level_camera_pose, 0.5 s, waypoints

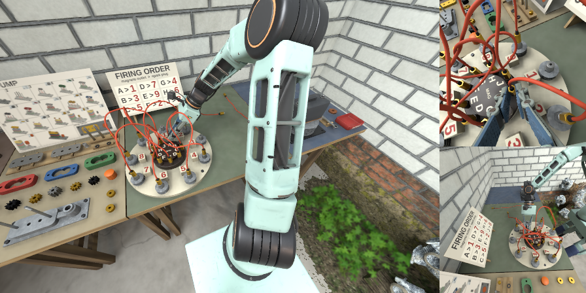R -213 503 497, -59 79 -13, -21 0 98, 14. Base. Camera 587, 0 76 65, 100 0 0
R447626374441579487479500598014 B500500500

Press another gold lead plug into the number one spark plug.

R447625374441579487479500598024
